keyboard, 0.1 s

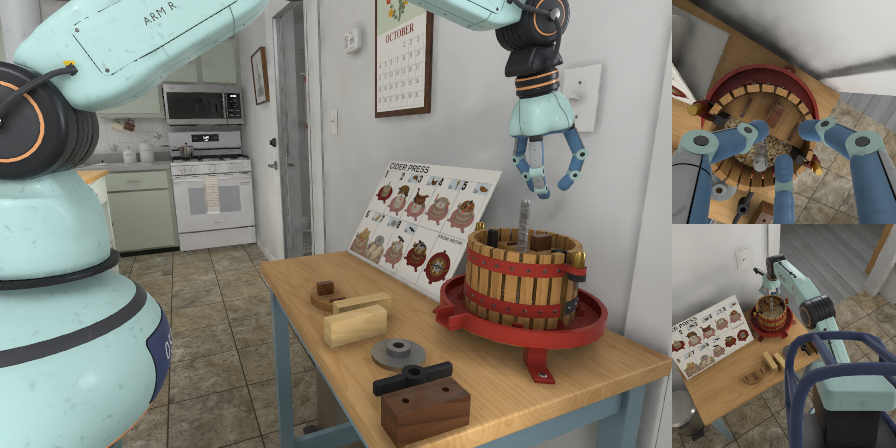R 346 92 651, 24 96 10, 37 1 -93, 32, tips 0 -24 146, 21 12 146, -21 12 146. Base. Camera 351, 0 22 97, 100 2 0

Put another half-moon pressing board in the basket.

> a12 r3 w5 l1 z5
